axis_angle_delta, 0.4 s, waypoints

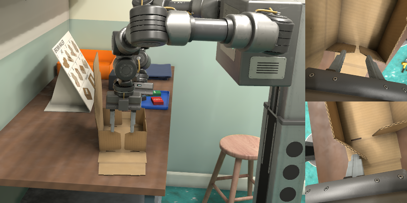R 431 -141 41, 6 37 -93, 100 -4 5, 0. L 493 136 87, 2 -1 -100, -100 2 -2, 53. Base. Camera 521 1539 653, -8 -94 -32, -100 8 4

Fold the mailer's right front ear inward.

right position: 2.7 7.2 -0.1; rotation: -0.66 0.74 0.14 6.1
left position: 0.1 0.3 -1.9; rotation: 0.38 0.92 -0.09 1.5; gripper: 5.5
base: 0.0 0.0 0.0
